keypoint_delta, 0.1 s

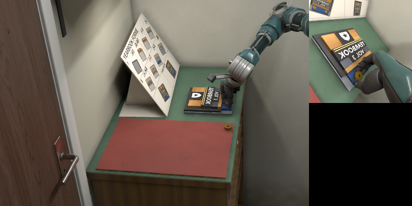R 188 1057 1677, 0 100 0, -20 0 98, 17, tips 15 30 124, 24 61 125, 6 63 125, -10 43 56, -22 42 51. Base. Camera 1096, -5 52 85, 100 9 0

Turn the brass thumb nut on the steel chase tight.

R500496501505499506497499494t500499500i500501500m500501500r500500500l500500501 B500500500
